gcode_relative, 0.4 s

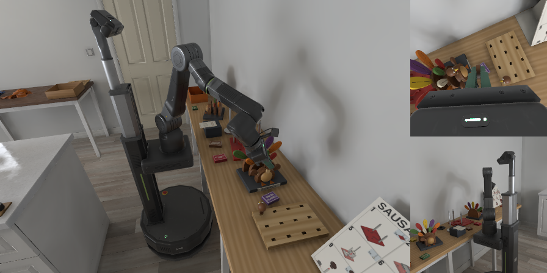R 443 -497 216, 56 -5 -83, -26 -96 -12, 8. Base. Camera 107 -1051 744, 13 84 -53, 98 -19 -5

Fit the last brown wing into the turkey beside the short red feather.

G91 G1 X-7.3 Y103.8 Z47.4 A5.7 B5.1 C-10.7 S0.0
